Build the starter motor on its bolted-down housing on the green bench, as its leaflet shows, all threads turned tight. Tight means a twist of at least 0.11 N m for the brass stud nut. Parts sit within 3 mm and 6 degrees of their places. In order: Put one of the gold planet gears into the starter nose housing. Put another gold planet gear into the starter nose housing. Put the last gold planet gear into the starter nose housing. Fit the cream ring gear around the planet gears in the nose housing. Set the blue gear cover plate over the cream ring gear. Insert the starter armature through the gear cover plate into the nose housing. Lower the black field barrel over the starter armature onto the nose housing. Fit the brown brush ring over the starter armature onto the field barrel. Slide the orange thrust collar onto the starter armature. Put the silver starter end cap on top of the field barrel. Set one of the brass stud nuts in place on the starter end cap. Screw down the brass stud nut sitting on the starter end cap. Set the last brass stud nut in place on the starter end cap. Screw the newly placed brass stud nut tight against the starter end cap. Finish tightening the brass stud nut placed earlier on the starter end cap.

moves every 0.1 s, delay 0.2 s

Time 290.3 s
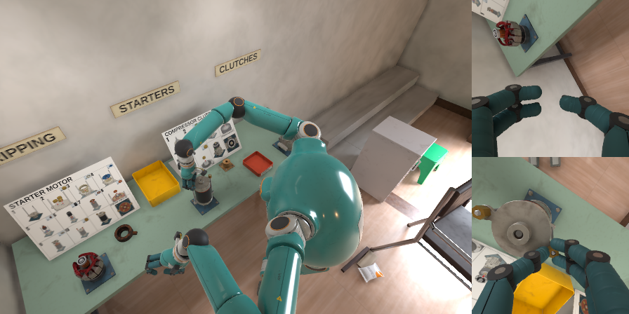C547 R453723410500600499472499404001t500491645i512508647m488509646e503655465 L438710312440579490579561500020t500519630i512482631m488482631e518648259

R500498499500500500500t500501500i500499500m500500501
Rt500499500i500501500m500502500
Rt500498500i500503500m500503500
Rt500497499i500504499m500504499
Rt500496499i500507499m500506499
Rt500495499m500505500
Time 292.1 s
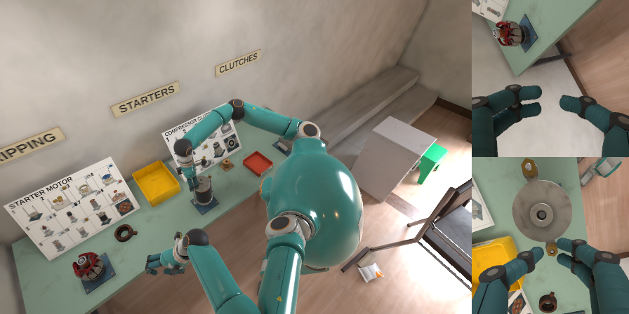C547 R452721410500600499565499424016t500483645i512516646m488516647e502658465 L438710312440579490579561500020t500519630i512482631m488482631e518648259

R499500499500446500500
R500500498500446500500
R500500499500445501500
R501500499500445500500
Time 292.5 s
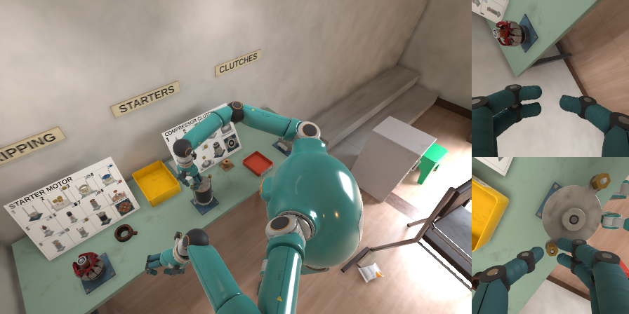C547 R452721409501600499600499497016t500483645i512516646m488516647e502661465 L438710312440579490580561500020t500519630i512482631m488482631e518648259

R501500499500446500500
R501500498500446500500
R501500499500445500500
R501500500500445500500
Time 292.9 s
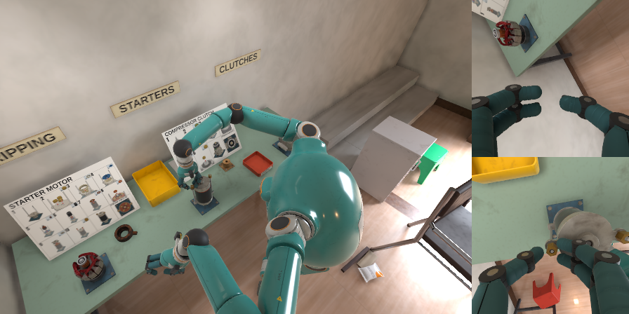C547 R452721408500600499570500571016t500483645i512516646m488516647e501663465 L438710312440579490580561500020t500519630i512482631m488482631e518648259

R501500500499446500500
R501500500499446500500
R501501500500445500500
R502500500500445500500
